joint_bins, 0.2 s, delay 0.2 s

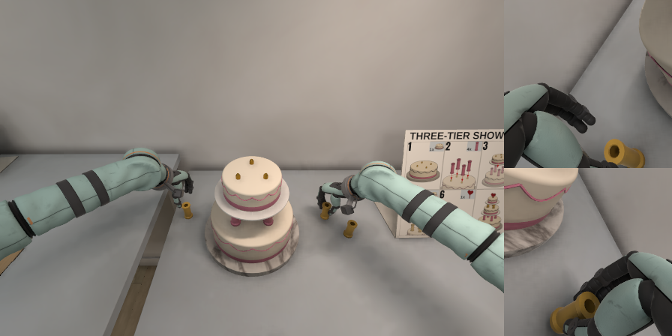R joints 64 49 -47 74 83 -60 18, 669 -217 49, 0 0 -100, 86 50 0, 15, tips 13 22 105, 18 51 106, 4 48 105. L joints 76 53 -63 78 76 -61 50, 680 197 83, 0 0 -100, -97 26 0, 44, tips 13 -11 105, 17 -67 106, 4 -68 105. Torso joints 162. Base. Head 0 25. Camera 212 0 566, 78 0 -63, 0 -100 0

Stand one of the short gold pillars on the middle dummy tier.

142 137 129 140 135 107 156 0 128 129 128 128 127 128 128 127 127 128 128 128 128 128 128 128 140 128 128 128 128 128 128 128 128 128 128 128 128 128 128 128
